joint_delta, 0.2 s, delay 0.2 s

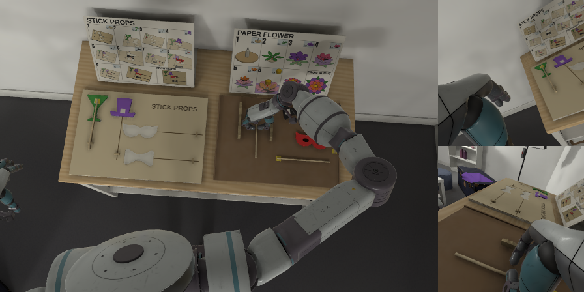R joints 100 69 -105 90 130 -61 -73, 574 -397 25, -26 5 -96, 19 98 0, 0, tips 25 43 133, 27 73 136, 9 54 93. L joints 67 124 -59 144 70 -35 44, 404 465 271, 0 0 -100, -100 0 0, 119, tips 21 14 152, 30 -130 154, 6 -130 154. Torso joints 480. Base. Camera 162 -167 1504, 23 -4 -97, -13 -99 1

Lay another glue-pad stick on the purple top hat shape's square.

R496497500497499499494501t500500500i500500499 B500500500
